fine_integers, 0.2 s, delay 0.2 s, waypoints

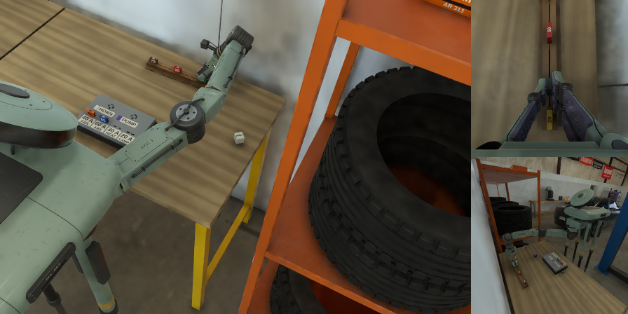R 912 13 48, -3 50 -87, 100 6 0, 8. Base. Camera -201 -571 1234, 57 21 -80, 45 -89 9
91179,1282,4787,-18660,-19740,-4987,801,0,0,0

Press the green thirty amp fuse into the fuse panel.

91179,1282,6787,-18667,-19742,-4990,0,-40,-39,0
